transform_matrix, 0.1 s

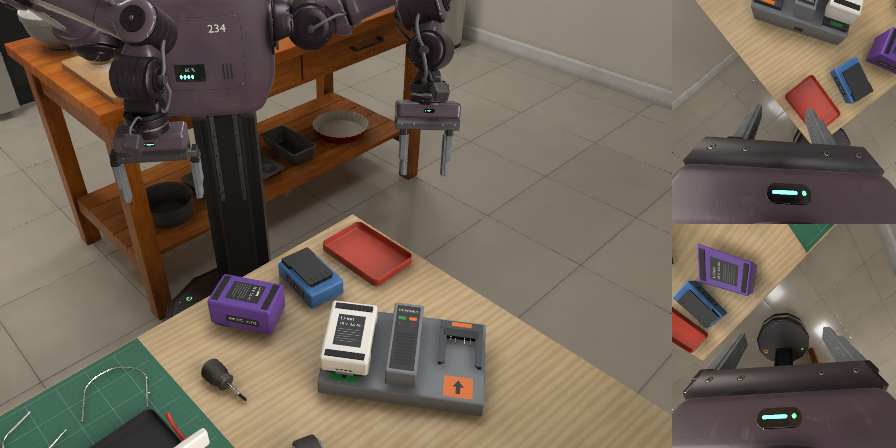R 508 -51 1070, 0 0 -100, 0 -100 0, 110. L 459 408 1052, 36 -7 -93, -11 -99 4, 63. Camera 1417 169 1679, -79 6 -61, 9 100 -1
right matrix: 1.000 0.000 -0.001 0.508 0.000 -1.000 -0.001 -0.051 -0.001 0.001 -1.000 1.070; gripper: 0.110
left matrix: 0.927 -0.107 0.360 0.459 -0.087 -0.994 -0.072 0.408 0.366 0.035 -0.930 1.052; gripper: 0.063

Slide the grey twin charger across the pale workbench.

right matrix: 1.000 0.000 0.000 0.509 0.000 -1.000 0.000 -0.052 0.000 0.000 -1.000 1.070
left matrix: 0.884 -0.137 0.448 0.462 -0.108 -0.990 -0.089 0.406 0.455 0.031 -0.890 1.050
